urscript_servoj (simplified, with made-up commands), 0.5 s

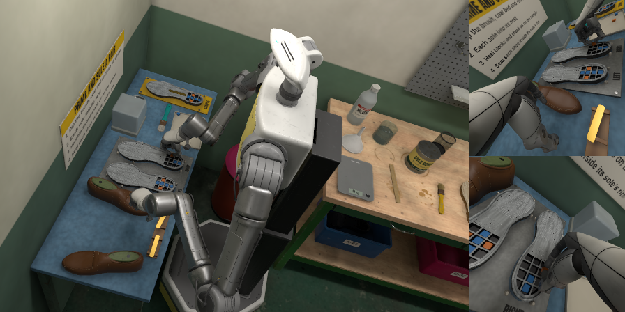R joints 11 41 -70 125 -2 -87 84, 372 -161 37, -20 -1 -98, 97 -12 -20, 0, tips 18 41 123, 19 64 124, 7 48 71, -11 45 64. L joints -3 44 -44 135 17 -63 20, 394 174 103, -1 0 -100, -77 64 1, 45, tips 12 -9 132, 16 -93 134, 7 -47 80, -11 -43 71. Torso joints 890. Base. Camera 231 931 1439, -6 -64 -76, -95 -18 24
right: servoj([0.2005, 0.7226, -1.2238, 2.1810, -0.0375, -1.5224, 1.4649])
right: rq_move(255)
right: set_thumb([0.018, 0.041, 0.123])
right: set_index([0.019, 0.064, 0.124])
right: set_middle([0.007, 0.048, 0.071])
right: set_ring([-0.011, 0.045, 0.064])
left: servoj([-0.0454, 0.7626, -0.7630, 2.3480, 0.2900, -1.1064, 0.3407])
left: rq_move(145)
left: set_thumb([0.012, -0.009, 0.132])
left: set_index([0.016, -0.093, 0.134])
left: set_middle([0.007, -0.047, 0.080])
left: set_ring([-0.011, -0.043, 0.071])
set_torso([0.890])
set_base([0.000, 0.000, 0.0000])

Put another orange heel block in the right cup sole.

right: servoj([0.1957, 0.7230, -1.2222, 2.1719, -0.0313, -1.5098, 1.4638])
right: set_thumb([0.018, 0.045, 0.121])
right: set_index([0.020, 0.059, 0.122])
right: set_ring([-0.010, 0.045, 0.064])
left: servoj([-0.0458, 0.7625, -0.7630, 2.3474, 0.2902, -1.1053, 0.3404])
left: set_thumb([0.012, -0.008, 0.133])
set_base([0.000, 0.000, 0.0005])
